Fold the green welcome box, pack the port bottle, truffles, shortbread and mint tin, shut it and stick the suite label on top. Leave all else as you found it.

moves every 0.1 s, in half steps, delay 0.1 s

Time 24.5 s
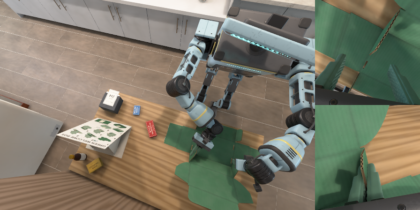C570 R531730252443544431419480555002e512666333 L596718243516598513402515513070e646666285

R502502501496500502500 L507558500
R500502500 L506558502
L502550501500500500481
L492526504
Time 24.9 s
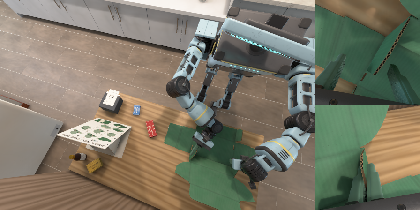C570 R531730252442542430419481555002e512667333 L598731243517598514402515513069e648672284

L484506506500500500468
L481500507
L482500505500500500475
L482500505
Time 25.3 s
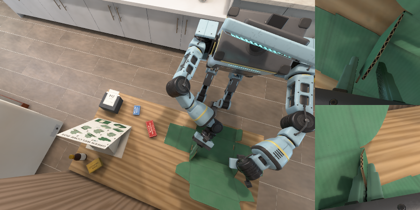C570 R531730252442542430419481555002e512667333 L595733244517598514402515513024e646674285

L484500506
hold
hold
L500500500500500500488
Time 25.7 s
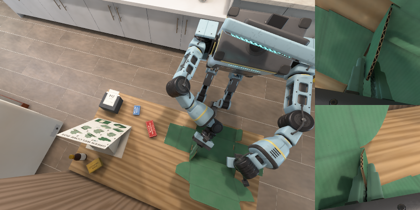C570 R531730252442542430419481555002e512667333 L592732245517598513402515513012e643674286

hold
hold
hold
R500502500500502500523
hold
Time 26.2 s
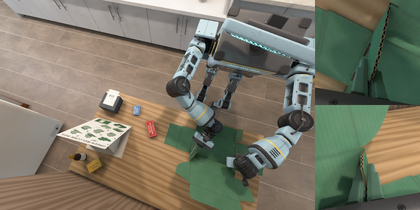C570 R531730252443541429419481555002e512667333 L592733245517598514402515514003e643674286

hold
R498500499
hold
hold
R508490510
